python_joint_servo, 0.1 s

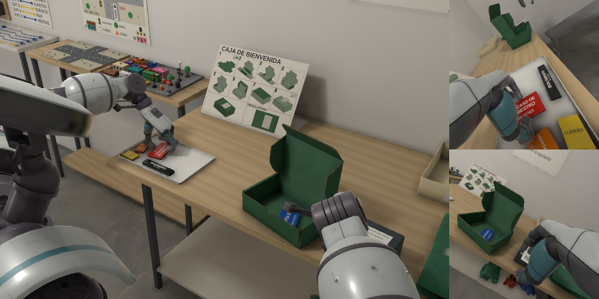R joints 101 67 -68 124 58 -54 46, 711 -209 166, 16 19 -97, 93 30 21, 49, tips 21 23 153, 29 93 155, 5 93 155. L joints 98 70 -72 68 120 -71 -76, 731 592 16, 0 0 -100, -42 91 0, 30, tips 24 -24 136, 24 -92 137, 9 -56 79. Torso joints 368. Base. Camera 8 -675 898, 54 66 -52, 77 -63 -1
right.servo_j([1.767, 1.178, -1.190, 2.159, 1.005, -0.937, 0.807])
right.gripper.move(0.049)
right.move_thumb(0.021, 0.023, 0.153)
right.move_index(0.029, 0.093, 0.155)
right.move_middle(0.005, 0.093, 0.155)
left.servo_j([1.703, 1.224, -1.255, 1.194, 2.099, -1.232, -1.330])
left.gripper.move(0.030)
left.move_thumb(0.024, -0.024, 0.136)
left.move_index(0.024, -0.092, 0.137)
left.move_middle(0.009, -0.056, 0.079)
torso.move(0.368)
base.move(0.000, 0.000, 0.000)

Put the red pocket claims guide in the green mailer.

right.move_thumb(0.021, 0.023, 0.154)
right.move_middle(0.005, 0.093, 0.154)
left.servo_j([1.705, 1.225, -1.254, 1.196, 2.097, -1.235, -1.327])
left.gripper.move(0.014)
left.move_thumb(0.024, -0.031, 0.134)
left.move_index(0.025, -0.086, 0.135)
